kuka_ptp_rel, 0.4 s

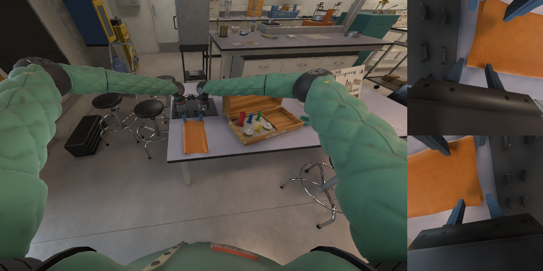R joints 90 20 -108 79 99 -67 -38, 875 23 39, -4 12 -99, 100 9 -3, 48. L joints 96 31 -117 86 103 -61 -35, 869 126 38, -2 -13 -99, -100 -9 4, 48. Torso joints 617. Base. Head 0 46. Camera 146 2 626, 69 0 -72, 0 -100 0

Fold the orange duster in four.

R: PTP_REL {A1 -1.43, A2 -0.32, A3 0.13, A4 -1.22, A5 0.50, A6 -0.38, A7 -1.01}
L: PTP_REL {A1 -0.92, A2 -0.80, A3 -0.85, A4 -1.26, A5 1.12, A6 0.58, A7 -0.87}
SET_torso({t1 -1.3})
